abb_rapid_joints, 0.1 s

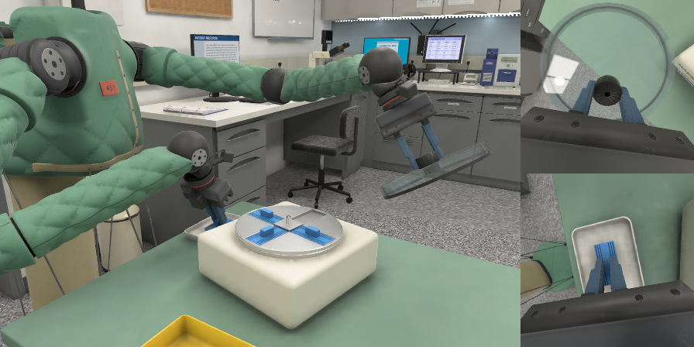R joints 13 58 -22 135 -110 81 -17, 545 -259 39, 16 42 -89, 93 -36 0, 11. L joints 82 -1 -73 61 -124 71 150, 996 -277 218, 48 -27 -83, -87 -6 -49, 40. Torso joints 694. Camera 829 -1127 441, -20 93 -30, 98 20 0
T_ROB_R: MoveAbsJ [13.4,58.4,-22.5,135.1,-109.5,81.3,-17.4], vmax, fine, tool0;
T_ROB_R: g_MoveTo 10.7;
T_ROB_L: MoveAbsJ [81.6,-1.4,-72.7,61.3,-123.7,71.4,150.5], vmax, fine, tool0;
T_ROB_L: g_MoveTo 40.3;
Set_torso [694.0];

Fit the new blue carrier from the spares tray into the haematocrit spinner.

T_ROB_R: MoveAbsJ [16.9,58.4,-21.4,134.4,-106.3,83.9,-16.6], vmax, fine, tool0;
T_ROB_R: g_MoveTo 0.0;
T_ROB_L: MoveAbsJ [81.6,-1.4,-72.6,61.3,-123.7,71.4,150.5], vmax, fine, tool0;
T_ROB_L: g_MoveTo 1.2;
